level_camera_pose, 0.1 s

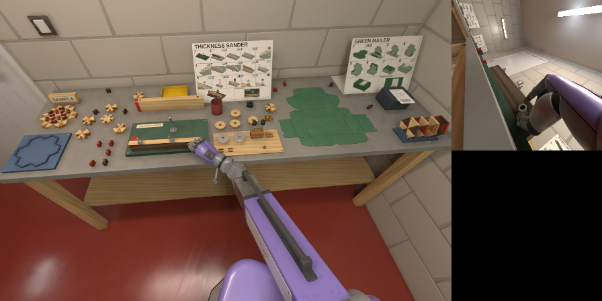R -148 735 580, -57 40 72, -62 -79 -5, 10, tips 16 28 121, 15 69 123, 6 36 87, -9 32 78, -18 33 70. Base. Camera 781, 0 80 61, 100 0 0
R463684395443540572438421495010t500500500i500500500m500500500r500500500l500500500 B500500500

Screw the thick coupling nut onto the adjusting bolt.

R463684395443540572438421495005t499502501i500496500
